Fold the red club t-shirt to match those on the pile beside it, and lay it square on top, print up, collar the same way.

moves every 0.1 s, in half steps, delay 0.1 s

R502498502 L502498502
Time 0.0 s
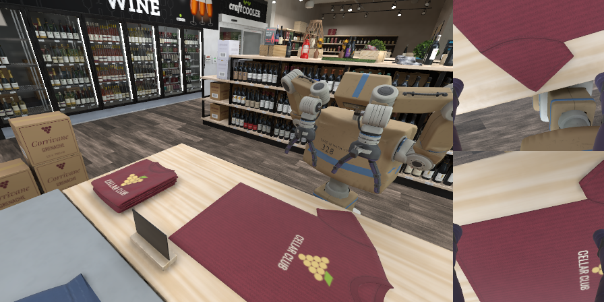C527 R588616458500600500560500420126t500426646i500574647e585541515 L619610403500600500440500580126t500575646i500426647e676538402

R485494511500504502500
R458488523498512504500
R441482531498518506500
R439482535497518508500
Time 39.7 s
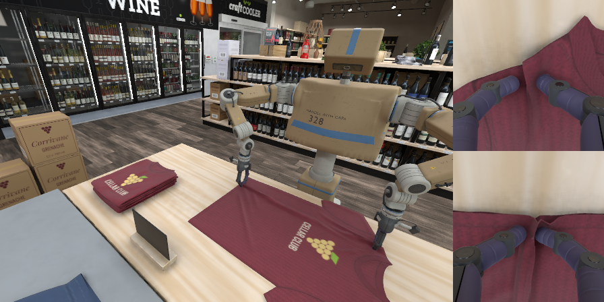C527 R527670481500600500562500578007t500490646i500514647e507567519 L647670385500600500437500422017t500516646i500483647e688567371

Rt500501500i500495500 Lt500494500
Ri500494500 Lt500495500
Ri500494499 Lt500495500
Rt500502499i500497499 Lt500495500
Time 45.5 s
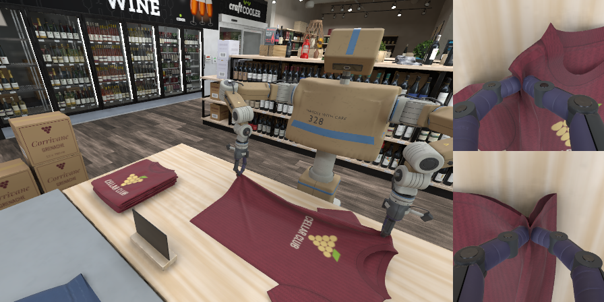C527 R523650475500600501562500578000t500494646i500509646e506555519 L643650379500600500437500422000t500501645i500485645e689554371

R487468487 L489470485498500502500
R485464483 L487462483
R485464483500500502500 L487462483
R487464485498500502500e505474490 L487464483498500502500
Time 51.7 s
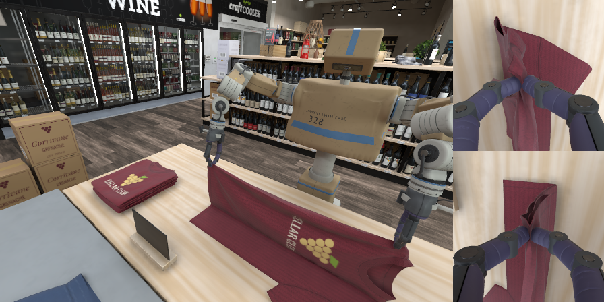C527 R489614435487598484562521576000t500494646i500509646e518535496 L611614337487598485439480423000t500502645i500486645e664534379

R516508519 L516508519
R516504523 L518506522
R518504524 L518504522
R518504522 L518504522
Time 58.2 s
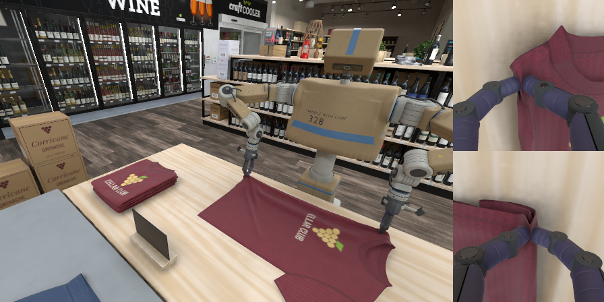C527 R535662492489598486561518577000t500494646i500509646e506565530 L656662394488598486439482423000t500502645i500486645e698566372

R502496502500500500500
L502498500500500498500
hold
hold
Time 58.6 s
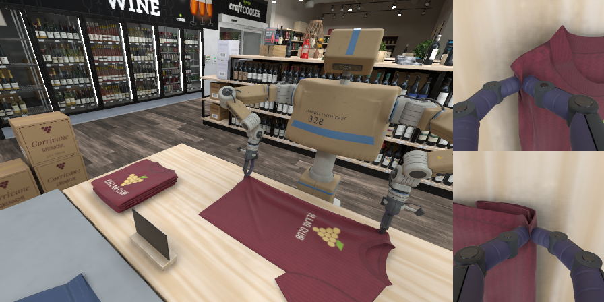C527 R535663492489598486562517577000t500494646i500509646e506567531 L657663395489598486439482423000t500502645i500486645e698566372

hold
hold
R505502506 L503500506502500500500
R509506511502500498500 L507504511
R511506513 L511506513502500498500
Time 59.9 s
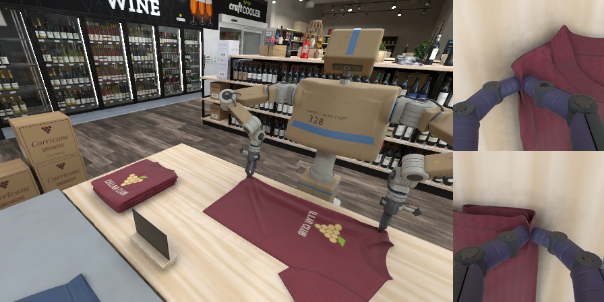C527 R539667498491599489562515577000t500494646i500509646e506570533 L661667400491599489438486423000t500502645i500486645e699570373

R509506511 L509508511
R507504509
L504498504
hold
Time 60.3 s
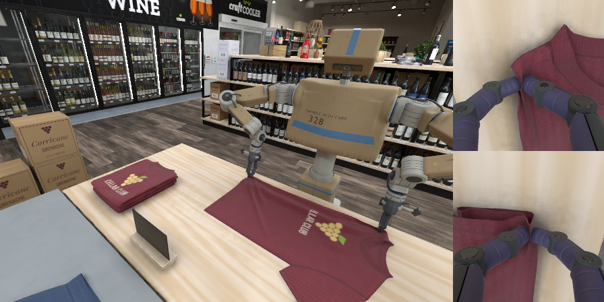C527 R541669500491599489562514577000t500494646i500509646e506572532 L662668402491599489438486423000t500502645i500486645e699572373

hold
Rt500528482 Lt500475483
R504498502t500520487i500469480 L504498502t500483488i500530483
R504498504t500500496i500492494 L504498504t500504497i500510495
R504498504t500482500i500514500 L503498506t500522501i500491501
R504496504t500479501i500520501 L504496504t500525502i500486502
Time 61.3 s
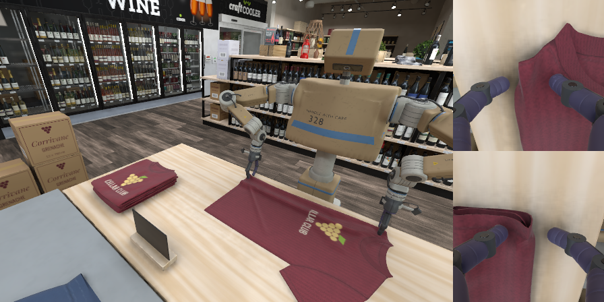C527 R542668501491599490562513577040t500471646i500528647e506572533 L663668403492599490438487423040t500529646i500472647e699572373

R502484502504500494500i500499500 L502484502506500495500i500501500
R500480500506500495500 L500480500506500495500
R498474498508500495500 L496474498506500495500
R496472496508500495500 L496472496509500493500
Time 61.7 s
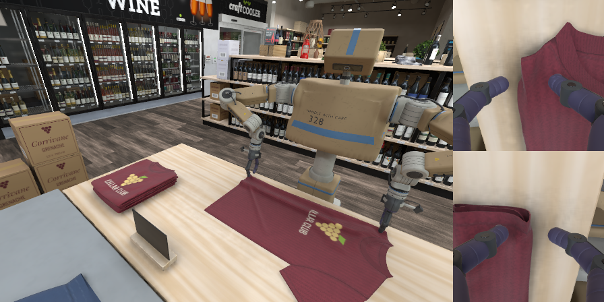C527 R542664501496600495562506578039t500472646i500527647e506567531 L663664403496600495437494422038t500528646i500473647e698567372

R496472496509500493500 L498472496509500493500
R496472496509500493500 L496472496509500493500
R493474491508500495500 L493474491507500493500
R480480474 L478480476
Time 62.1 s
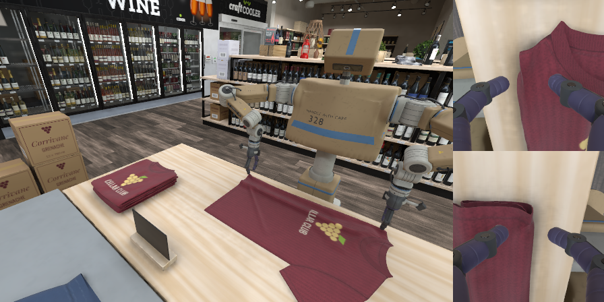C527 R541658500501600501562499578038t500472646i500527647e505563530 L662658402501600501437502422038t500528646i500473647e697562371

R468486455 L463486459
R460488447 L456490450
R458490444498500502500 L456490448498500502500
R458490446 L456490448
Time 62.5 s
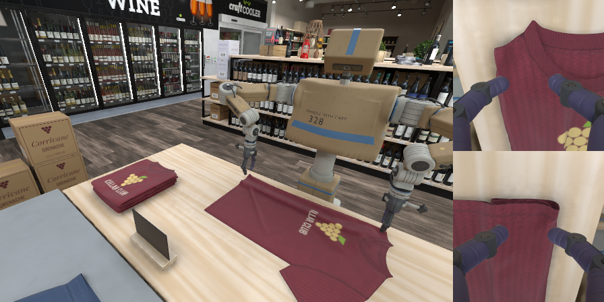C527 R535656491502600502562497578038t500472646i500527647e505560527 L656656394502600503437503422038t500528646i500473647e694559371

R460490447498500502500 L458490450498500502500
R460488447 L456490450
R458488446498500502500 L454490448498500502500
R460490447 L456490450498500504500
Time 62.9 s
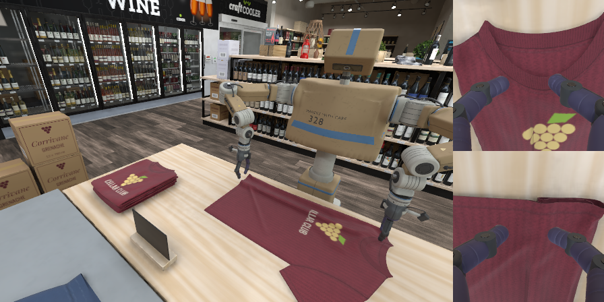C527 R524654478502600501563498578038t500472646i500527647e506558519 L644654381501600502437502422038t500528646i500473647e688557371

R462492449498500502500 L458490450
R466496455 L464496455
R467502461498500502500 L467502461
R471504463 L471506465
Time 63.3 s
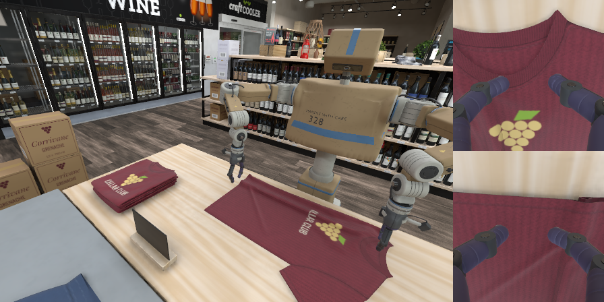C527 R517653468501600501563499578038t500472646i500527647e507558514 L636653372500600501437501422038t500528646i500473647e683557371

R471504463e511502461 L471506465
R471504465e513500461 L473504466
R471504463 L471504463
R471504463 L471506463
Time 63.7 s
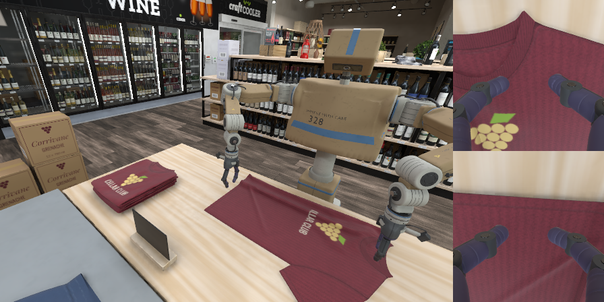C527 R510655459501600500563499578038t500472646i500527647e510558506 L630655364500600501437501422038t500528646i500473647e676558372

R471506463 L471504463
R473506466 L471504463
R475504468 L473504468
R484502481 L484502481
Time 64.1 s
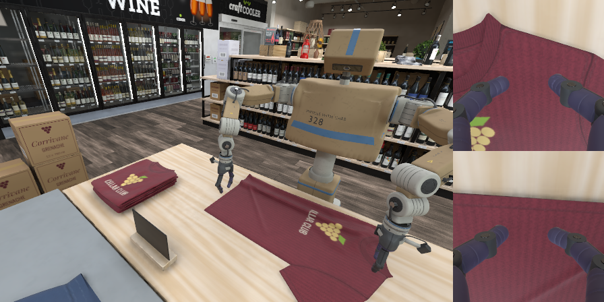C527 R503657451501600500563499578038t500472646i500527647e513560498 L623657355500600502437501422038t500528646i500473647e667560374

hold
R502496502
L502496502498500500500
L502498502498500500500
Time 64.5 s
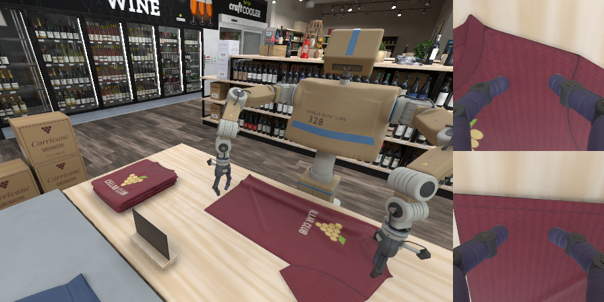C527 R501657448501600500562499578038t500472646i500527647e515561495 L621657352500600501437501422038t500528646i500473647e663561375

hold
hold
R506512504 L506510504
R507526507 L508526505
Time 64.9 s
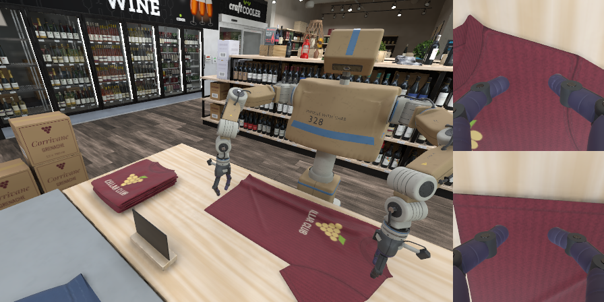C527 R501658448501600500563500578038t500472646i500527647e515562494 L620658352500600500437500422038t500528646i500473647e663562375

R509532509500500502500 L508532505
R509532509 L508532503
R507532509 L510532503
R507530509 L510530503
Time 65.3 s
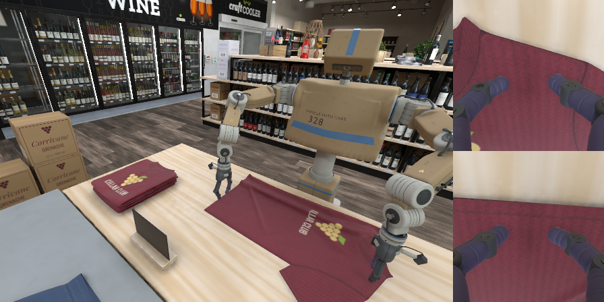C527 R502664449500600500562500578038t500472646i500527647e516566494 L622664352500600501437501422038t500528646i500473647e663566376

R505518506 L506516504
L504504504
hold
hold
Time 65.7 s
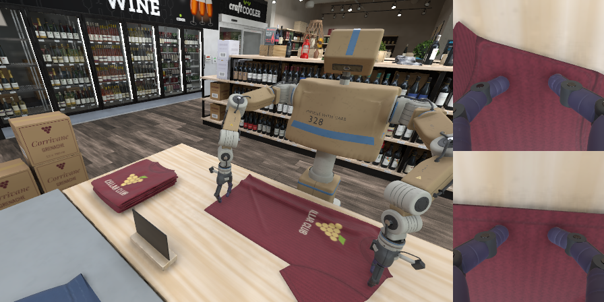C527 R503669450500600500562500578038t500472646i500527647e516569494 L622669353500600500437500422038t500528646i500473647e662569376

hold
R502498502 L502498502
R502502502 L502500502
R504504502 L502502502
R504502502 L502502502
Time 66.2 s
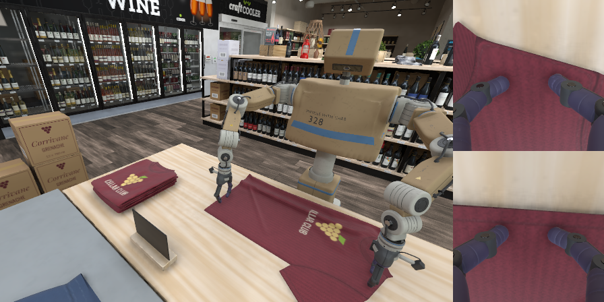C527 R503670450500600500563500578038t500472646i500527647e516569494 L622669353500600500437500422038t500528646i500473647e662569376

R502502502 L502502502
R502502502 L502502502
R502504502 L502502504
L502502502
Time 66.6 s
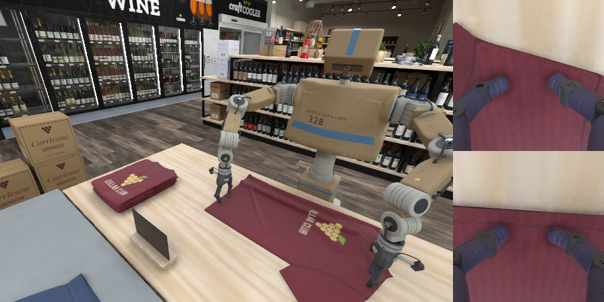C527 R503670450500600500563500578038t500472646i500527647e516570494 L622670353500600500437500422038t500528646i500473647e662570377

R502502502 L502502502
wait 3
Li500499500
hold
Rt500501501
hold
Rt500505500i500496500 Lt500496501i500504501
Rt500506500 Lt500496500
Rt500506500i500495500 Lt500495500
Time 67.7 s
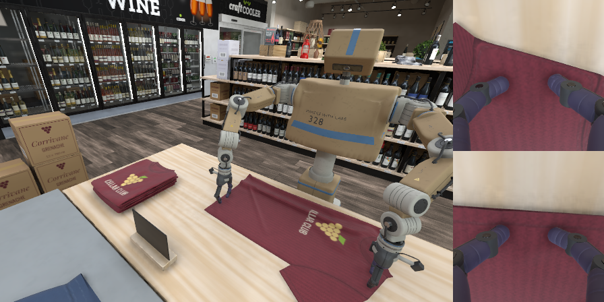C527 R503670450500600500563500578035t500475646i500526646e517570494 L622670352500600500437500422036t500526646i500474646e662570377

Rt500505500i500496500 Lt500494500i500505500
Rt500505500i500496500 Li500505500
Rt500505500i500496501 Lt500495500i500505500
Rt500505500i500496501 Lt500495500i500505500
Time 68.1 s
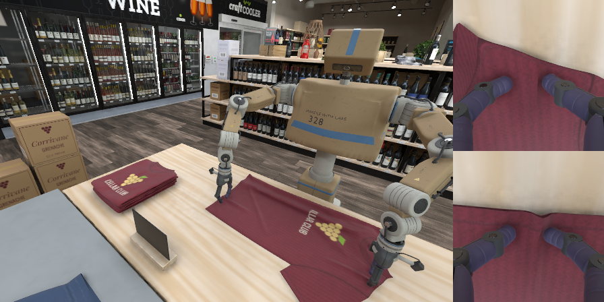C527 R503670450500600500563501578026t500480646i500522646e517570494 L622670353500600500437500422027t500521646i500477647e662570377

Rt500505500i500496500 Lt500495500i500505500
R502502504t500505500i500495500 Lt500495500i500505500
Rt500505500i500495500 Lt500495500i500505500
Rt500505500i500495500 Lt500495500i500505500
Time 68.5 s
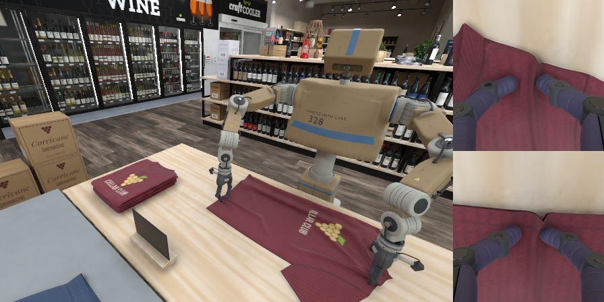C527 R503670450500600500563500578017t500485646i500519647e517570494 L622670353500600500437500422017t500515646i500482646e662570377

Rt500506500i500495500 Lt500495500i500505500
Rt500506500i500495500 Lt500495500i500502500
Rt500506500i500495500 Lt500495500i500499500
Rt500506500i500495500 L504500502t500495500
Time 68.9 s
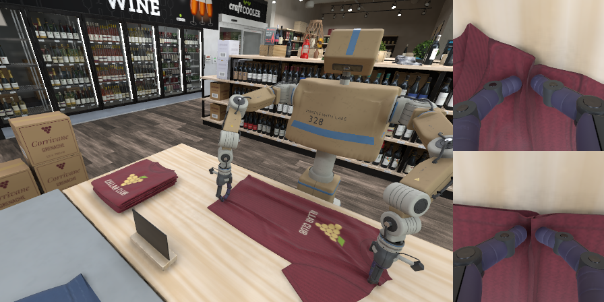C527 R503670450500600499563501578007t500491646i500514647e517570494 L622670353500600500437500422008t500510646i500485647e662570377

Rt500501500i500494500 Lt500495500
Rt500506497i500491497 L504502504t500495500
R503502506t500518490i500475487 Lt500494500
Rt500527483i500463476 Lt500489494i500516494
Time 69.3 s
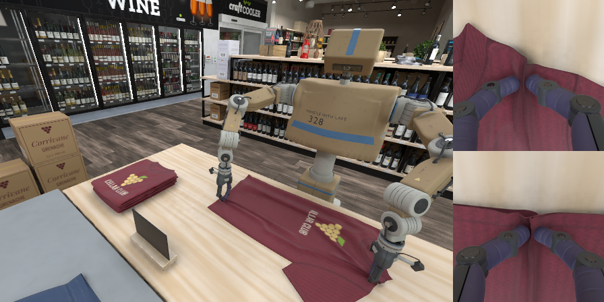C527 R503670450500600500563500578001t500494646i500512647e516570494 L622670352500600500437500422005t500505647i500483647e662570377

Rt500529481i500459472 Lt500479487i500532484
R502502502 Lt500473480i500543473
Li500541474
Lt500474482
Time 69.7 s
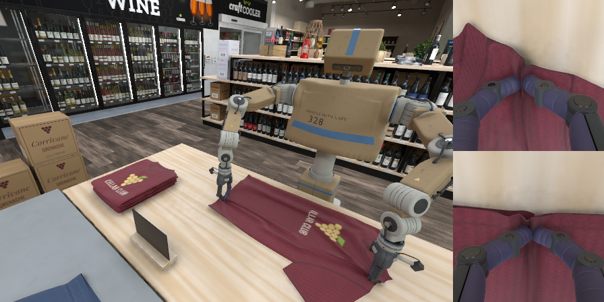C527 R503670450500600500563500578000t500495646i500511646e516570494 L622670353500600500437500422001t500502645i500485646e662570377

hold
R502502504 L504502502
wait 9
R502504504
hold
hold
R504498504 L504496504
R503492506 L505492506
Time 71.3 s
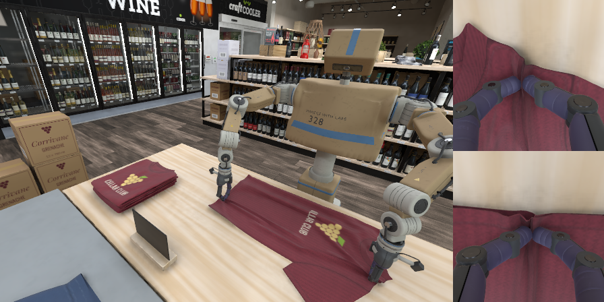C527 R503670450500600500563500578000t500495646i500511646e516570494 L622670353500600500437500422000t500502645i500485646e662570377

R505488508 L507488507
R507484509 L507484509
R507480511 L509480511
R509478513 L511478513
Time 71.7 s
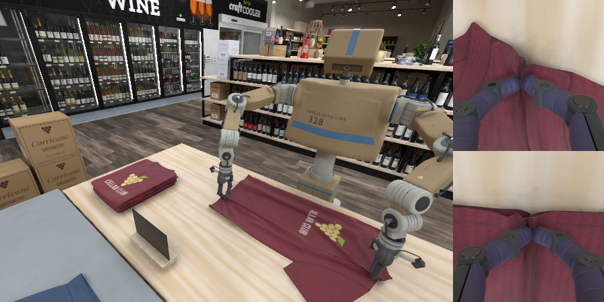C527 R504668451500600500563500578000t500495646i500511646e515568496 L623668354500600500437500422000t500502645i500485646e664568376

R511476515 L513474513
R513474517 L515472515
R514472519 L517472517
R514472519 L515474517
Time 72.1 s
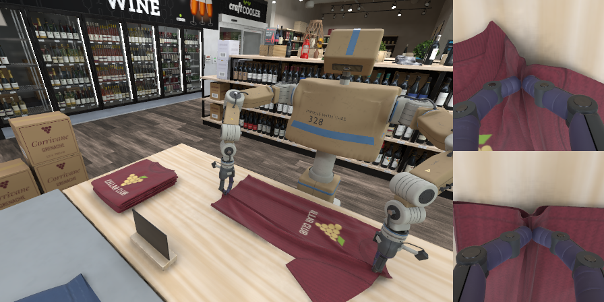C527 R506662454499600500563501578000t500495646i500511646e512564501 L626662357500600500437500422000t500502645i500485646e670564373

R509482511 L509484511500500500500
R504492504
L502498502
hold
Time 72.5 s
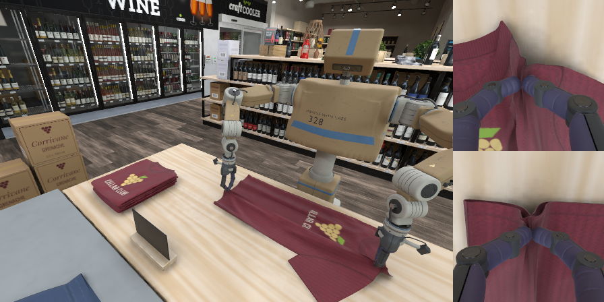C527 R507660455500600500563500578000t500495646i500511646e511563502 L627661358500600500437500422000t500502645i500485646e672563373

hold
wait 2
R509482513502500498500 L511482513502500498500
R518468524504500496500 L520466524
R522460528504500496500 L524460528504500496500
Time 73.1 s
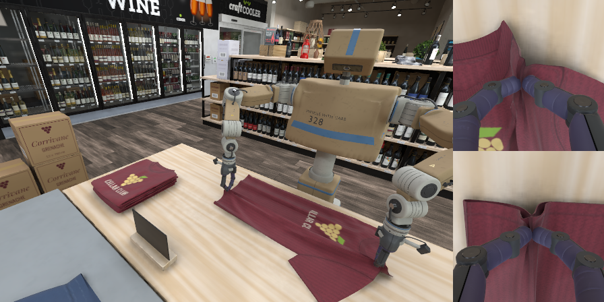C527 R508659456500600501563499578000t500495646i500511646e511562503 L628659359501600501437501422000t500502645i500485646e672562373

R522460528504500496500 L526462528504500496500
R520462528504500496500 L524462528504500496500
R520464528506500497500 L522462526506500495500
R522462526506500497500e500472506 L524462526506500495500e506472500
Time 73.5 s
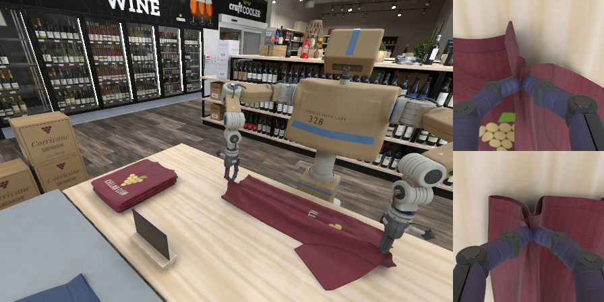C527 R512651462503600503562496578000t500495646i500511646e509557508 L633651365502600503437504422000t500502645i500485646e678557371

R522462526504500494500e502462506 L524462528504500496500e510464501
R520462528504500494500e502460506 L524462528504500496500e510468503
R522462528506500495500e504464504 L524462528506500495500e506470502
R522464528506500495500e503472506 L524464528506500495500e508466503
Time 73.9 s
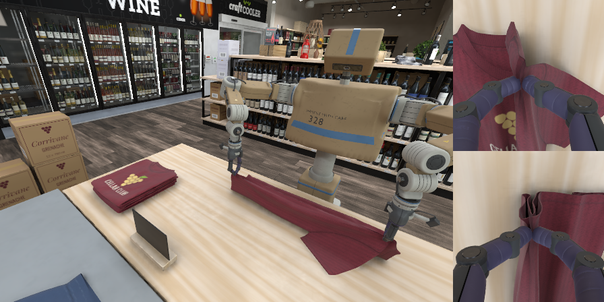C527 R517642468506600507562491578000t500495646i500511646e509548512 L638642371506600507438509422000t500502645i500485646e682548372

R522464528506500495500 L524464528506500495500e506472504
R524462530506500495500e503474508 L524464528506500495500e508470505
R524464530506500497500e505468506 L524464528506500495500e505468506
R524464530506500495500e505472506 L524464530506500495500e507470507
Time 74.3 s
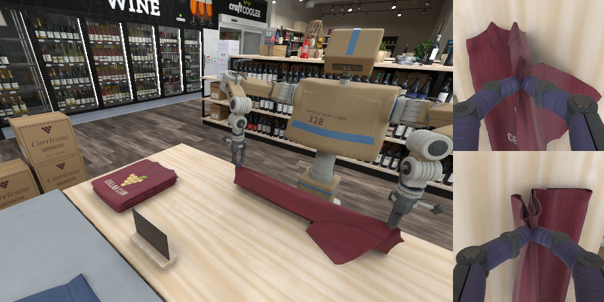C527 R521636474509599511562486577000t500495646i500511646e509543514 L642636376509599511438514423000t500502645i500485646e685543372

R524466530506500495500 L524464530506500495500e512478505
R524464528506500495500e505476508 L524464530508500495500e509474507
R524464528508500495500e508470505 L524464530508500495500e507468511
R524464528508500495500e507472507 L524464528506500495500e507472509
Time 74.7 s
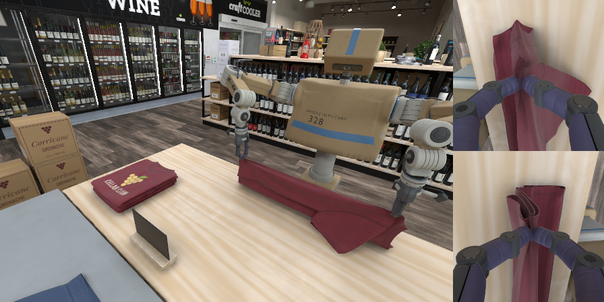C527 R526629480512598515561481576000t500495646i500511646e509538518 L647629383512598515439519423000t500502645i500485646e688537374

R524466530506500495500e507478509 L524466528506500495500
R524468530506500495500e507476513 L524468530506500495500
R524470530506500495500e509474511 L524470530506500495500e507478509
R524470528506500495500e507478511 L524472528506500495500e507472513
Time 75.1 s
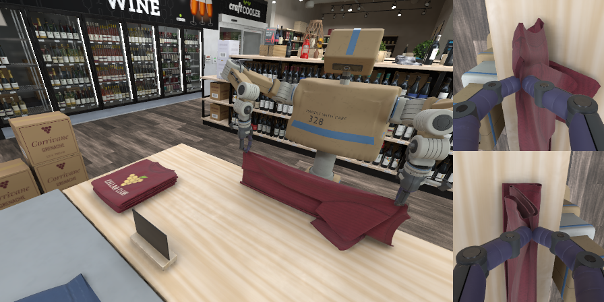C527 R531622486516597520561475575000t500495646i500511646e511532521 L652622389516597520439525424000t500502645i500485646e691532376

R526470530506500495500 L524472530506500495500e509476511
R526472530506500495500 L526472530506500495500
R524472530506500495500 L526470530506500495500
R524472530506500495500 L524472530506500495500
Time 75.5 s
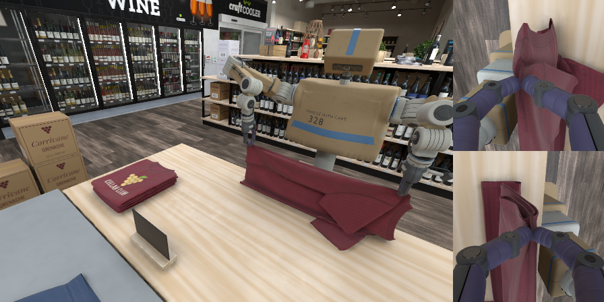C527 R536616492519595523560470574000t500496646i500511646e512528525 L657616395519595523441530425000t500502645i500485646e694527378

R524472530506500495500e509480511 L524472530506500495500
R524472530506500495500e513474509 L524472530506500495500
R524472528506498495500e511478509 L522472528506500495500
R515482517 L515482517
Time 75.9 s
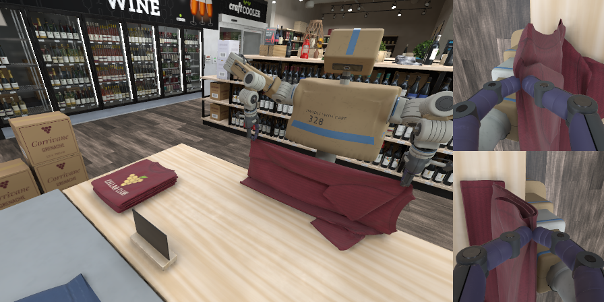C527 R541610499522594527559465573000t500496646i500511646e514524529 L662610401522594527442535427000t500502645i500485646e698525380

R505492506502500498500
L502498502
hold
hold
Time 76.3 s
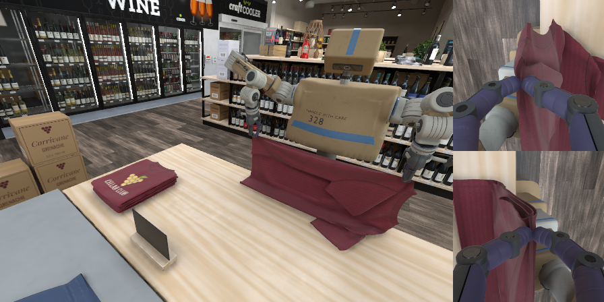C527 R542608501524593529558462572000t500496646i500511646e514523530 L664608403524593529442537427000t500502645i500485646e699524380

hold
hold
hold
hold
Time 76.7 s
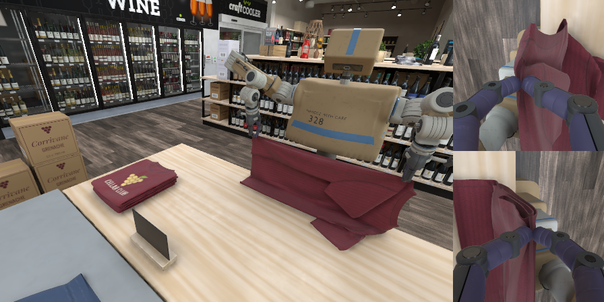C527 R542608501524593529558462572000t500496646i500511646e514523530 L664608403524593529442538428000t500502645i500485646e699524380

hold
hold
hold
hold
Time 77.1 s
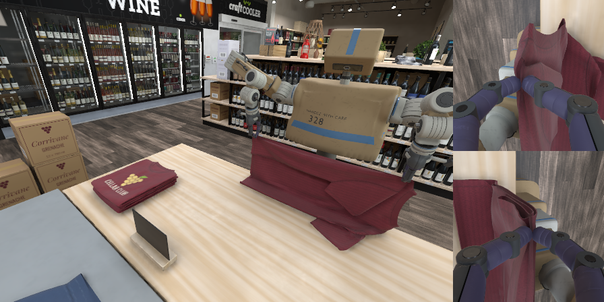C527 R542608501524593529558462572000t500496646i500511646e514523530 L664608403524593529442538428000t500502645i500485646e699524380

hold
hold
hold
hold
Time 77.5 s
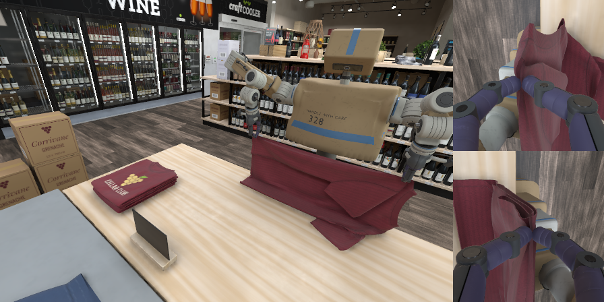C527 R542608501524593529558462572000t500496646i500511646e514523530 L664608403524593529442538428000t500502645i500485646e699524380

hold
hold
hold
R502510502 L502510502
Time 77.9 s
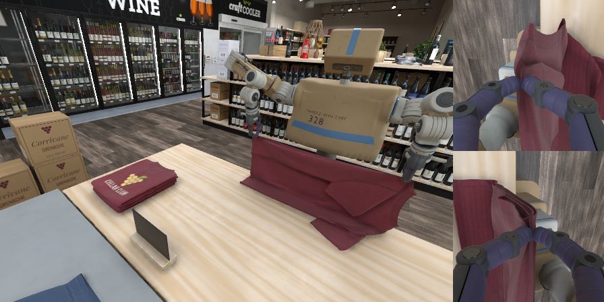C527 R542608501524593529558462572000t500496646i500511646e514523530 L664608403524593529442538428000t500502645i500485646e699524380

R502522502498500502500 L500520502498500502500
R502526500 L500524502
R502526500498500502500 L500526500498500502500
R495522492498500502500 L495524492498500502500
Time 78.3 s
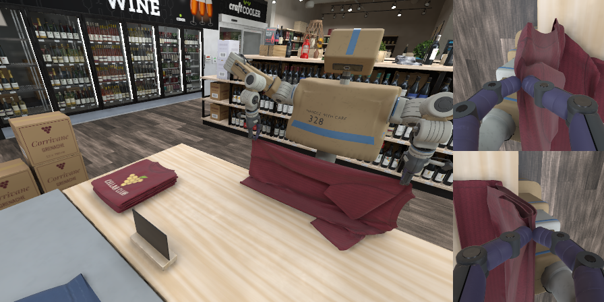C527 R543612500523593529558463573000t500496646i500511646e513525529 L664612403523593529442537427000t500502645i500485646e698526379

R485520483498500502500 L487520483
R480520478498500502500 L482518476498500504500
R482518476498500502500 L480518476
R482518476 L482520478498500502500
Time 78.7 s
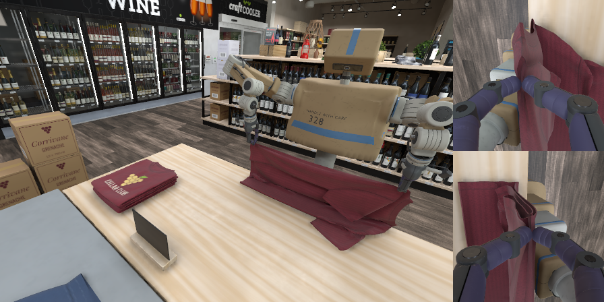C527 R539618496522593528558464573000t500496646i500511646e512528524 L660618399521594527442535427000t500502645i500485646e695530377

R482520478498500502500 L482520478496502502500
R482520478496500504500 L482518478
R484518479 L484518479498500502500
R484520479498500502500 L484520479498500504500e478506498
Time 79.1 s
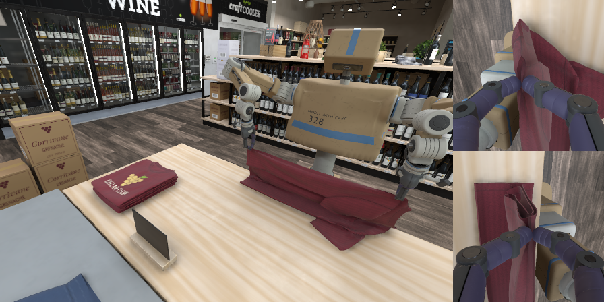C527 R535622491521594526559466574000t500496646i500511646e512530521 L657622394521594526441534427000t500502645i500485646e691532376

R484522479496500504500 L484522479496500504500
R484524481 L482524478
R482524480 L484524479496500502500
R482522480496500504500 L484522481496500504500
